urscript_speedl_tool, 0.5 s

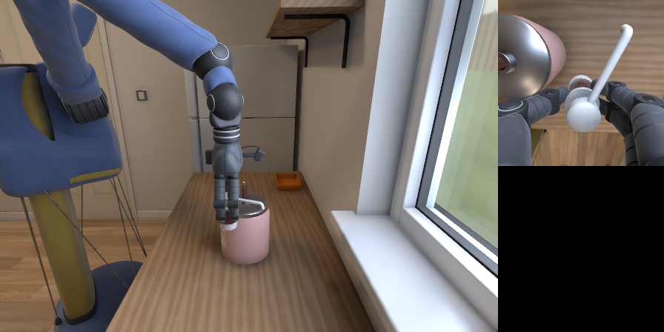R -54 334 605, -1 100 1, -2 1 -100, 30, tips 0 -28 176, 15 23 177, -15 27 178. Base. Camera 548, 0 34 94, 100 1 0

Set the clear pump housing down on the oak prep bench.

speedl(in_tool([-0.033, 0.119, 0.190, 0.00, 0.00, 0.00]), a=5)
rq_move(230)
set_thumb([0.000, 0.000, 0.000])
set_index([0.000, 0.004, 0.003])
set_middle([0.000, 0.000, 0.000])
set_base([0.000, 0.000, 0.000])
